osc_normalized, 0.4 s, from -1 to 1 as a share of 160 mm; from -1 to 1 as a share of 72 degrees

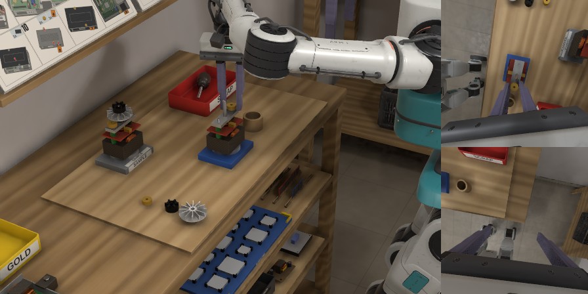R 355 -153 205, 0 0 -100, 0 -100 0, 128. L 484 203 128, 0 0 -100, 95 30 0, 25. Base. Camera -198 1517 955, 40 -74 -54, -89 -46 -3

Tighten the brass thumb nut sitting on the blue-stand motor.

[0.000, 0.000, 0.000, 0.000, 0.000, 0.000, -1.00, 0.001, -0.002, 0.001, 0.001, 0.000, 0.023, 0.84, 0.000, 0.000, 0.000]
